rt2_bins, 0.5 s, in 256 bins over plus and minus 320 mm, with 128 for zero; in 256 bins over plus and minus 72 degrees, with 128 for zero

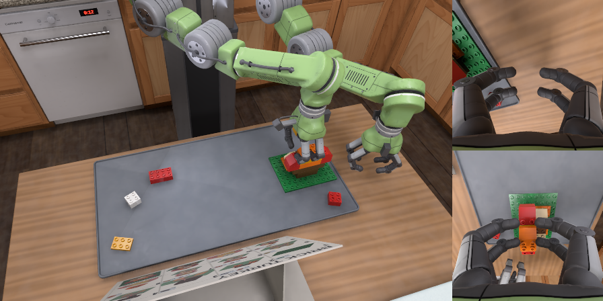R 512 175 112, 0 -1 -100, -100 -9 0, 21, tips 18 -19 131, 18 19 131, -18 21 131, -18 -21 131. L 556 365 54, 0 -1 -100, 32 95 -1, 34, tips 18 25 130, 18 -25 131, -18 -25 131, -18 25 131. Base. Camera 1042 -136 806, -63 13 -76, 20 98 0

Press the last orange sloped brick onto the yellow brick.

0 128 128 125 128 128 128 212 128 128 128 128 128 128 128 127 128 128 129 128 128 128 128 128 128 128 188 128 128 128 128 128 128 128 128 128 128 128 128 128 128 128
